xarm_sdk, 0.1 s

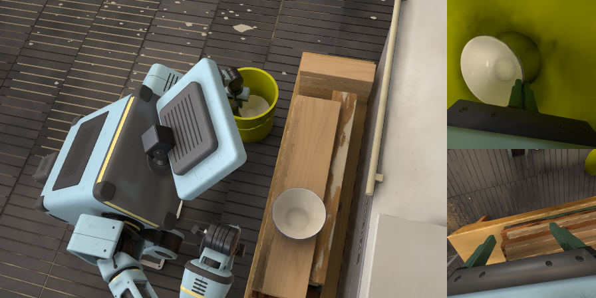R 470 -182 705, 0 6 -100, 0 100 6, 110. L 250 623 146, 6 -1 -100, -100 2 -6, 4. Camera 670 -486 2056, -20 41 -89, 96 26 -10
right.set_servo_cartesian([470.0, -181.6, 705.1, 176.6, 0.2, -179.8])
right.set_gripper_position(850)
left.set_servo_cartesian([249.6, 622.9, 145.6, -176.3, -0.7, -91.3])
left.set_gripper_position(31)

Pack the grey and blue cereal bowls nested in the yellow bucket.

right.set_servo_cartesian([470.0, -181.7, 705.1, 176.6, 0.2, -179.8])
left.set_servo_cartesian([250.0, 622.0, 124.6, -176.0, -0.6, -91.3])
left.set_gripper_position(2)
